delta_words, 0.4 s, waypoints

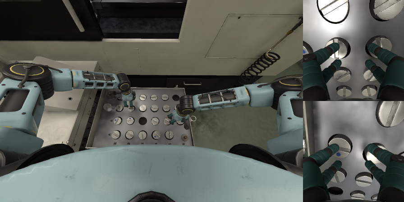R 161 634 200, 0 100 0, -97 0 -24, 49, tips 19 -33 131, 19 32 131, -19 31 131, -19 -32 131. L -149 634 329, 0 100 0, 2 0 100, 49, tips 19 32 131, 19 -33 131, -19 -32 131, -19 32 131. Base. Head 0 62. Camera 698, 0 88 47, 100 0 0

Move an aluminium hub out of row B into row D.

R left 55 down 8 near 1 ccw 39 open 1t499500501i500501500m500502500r500499500 L left 4 down 9 away 59 ccw 10 open 1t500501500i500500500m500499500r500502500 B500500500
